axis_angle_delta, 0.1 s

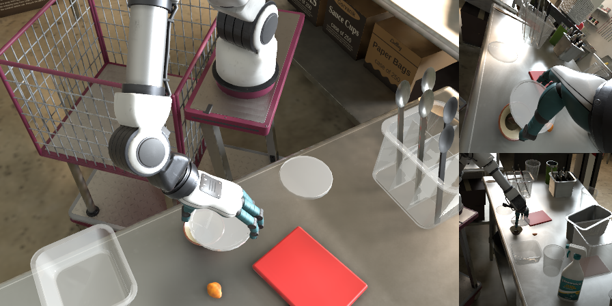R 354 -587 76, 2 0 -100, 98 21 2, 96, tips 15 -19 119, 21 109 122, 4 109 124, -13 105 121. Camera 490 -1005 775, -18 62 -76, 96 28 0

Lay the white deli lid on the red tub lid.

position: 5.0 -0.8 0.6; rotation: 0.07 0.05 1.00 1.6; thumb: 0.0 0.3 0.1; index: 0.0 -0.2 0.1; middle: 0.0 -0.2 0.1; ring: 0.0 -0.2 0.0
